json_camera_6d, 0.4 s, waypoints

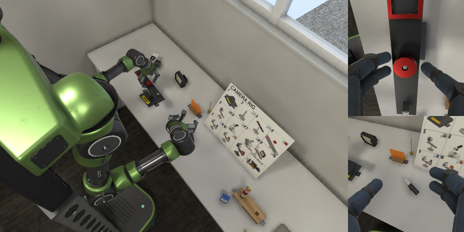R 54 21 1206, 36 -23 90, 88 40 -25, 69, tips 0 -44 146, 12 42 147, -12 42 147. L -143 -192 1502, -6 55 83, 88 -37 31, 44, tips 0 31 145, 12 -30 146, -12 -29 146. Base. Camera 2124, 0 -53 -85
{"right": {"position": [0.054, 0.021, 1.206], "rotation": [0.307, -0.885, -0.351, 0.881, 0.404, -0.248], "gripper": 0.069, "thumb": [0.000, -0.044, 0.146], "index": [0.012, 0.042, 0.147], "middle": [-0.012, 0.042, 0.147]}, "left": {"position": [-0.143, -0.192, 1.502], "rotation": [-0.474, -0.749, 0.463, 0.879, -0.366, 0.307], "gripper": 0.044, "thumb": [0.000, 0.031, 0.145], "index": [0.012, -0.030, 0.146], "middle": [-0.012, -0.029, 0.146]}, "base": [0.000, 0.000, 0.000]}

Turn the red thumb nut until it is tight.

{"right": {"position": [0.054, 0.021, 1.206], "rotation": [0.307, -0.885, -0.351, 0.881, 0.403, -0.249], "gripper": 0.069, "thumb": [0.000, -0.045, 0.146], "index": [0.012, 0.043, 0.147], "middle": [-0.012, 0.043, 0.147]}, "left": {"position": [-0.143, -0.191, 1.502], "rotation": [-0.482, -0.746, 0.460, 0.874, -0.374, 0.310], "gripper": 0.020, "thumb": [0.000, 0.019, 0.145], "index": [0.012, -0.018, 0.146], "middle": [-0.012, -0.017, 0.146]}, "base": [0.000, 0.000, 0.000]}
